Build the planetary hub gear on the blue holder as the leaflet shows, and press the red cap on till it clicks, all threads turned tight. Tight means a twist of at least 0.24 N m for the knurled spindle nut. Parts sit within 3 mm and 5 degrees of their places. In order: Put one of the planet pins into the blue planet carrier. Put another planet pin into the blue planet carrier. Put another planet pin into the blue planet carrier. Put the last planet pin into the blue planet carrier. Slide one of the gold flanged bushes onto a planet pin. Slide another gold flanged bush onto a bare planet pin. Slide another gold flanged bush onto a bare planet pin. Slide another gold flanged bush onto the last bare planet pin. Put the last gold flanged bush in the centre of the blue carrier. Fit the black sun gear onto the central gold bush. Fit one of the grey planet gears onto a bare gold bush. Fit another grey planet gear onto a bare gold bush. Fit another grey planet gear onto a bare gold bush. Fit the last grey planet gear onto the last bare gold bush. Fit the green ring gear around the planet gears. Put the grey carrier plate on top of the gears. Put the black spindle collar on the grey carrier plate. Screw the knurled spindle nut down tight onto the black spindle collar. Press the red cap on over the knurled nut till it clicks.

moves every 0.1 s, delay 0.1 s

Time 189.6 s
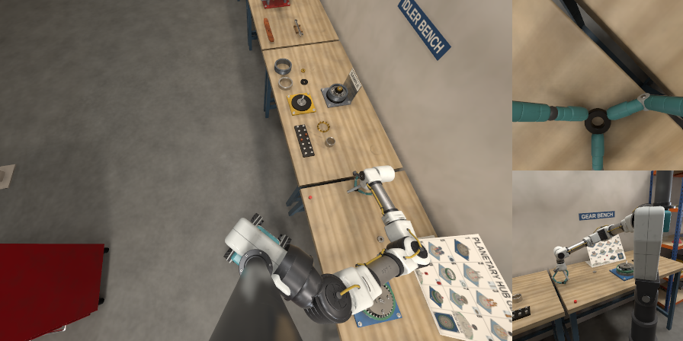C568 R651786338500600500592500540025t500481666i516509667m483510666e634685251

R498473480
R496469463e515482460
R495471447e516480444
R495476436e514481435
R494480430e510482431
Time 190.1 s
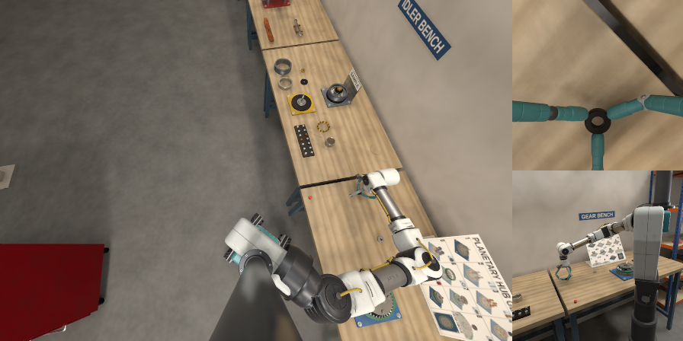C568 R651778328501600500592499540025t500481666i516509667m483510666e638680240

R494483428
R494483427
R494484427
R494484427
R494484427
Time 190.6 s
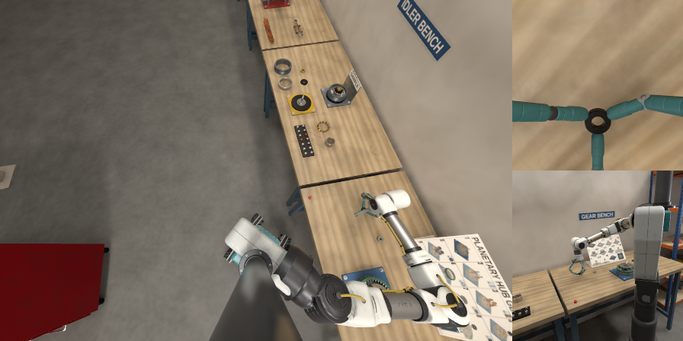C568 R649772301501600500592499540025t500481666i516509667m483510666e640673213

R494484428
R494484428
R494484428
R494484427
R494484427
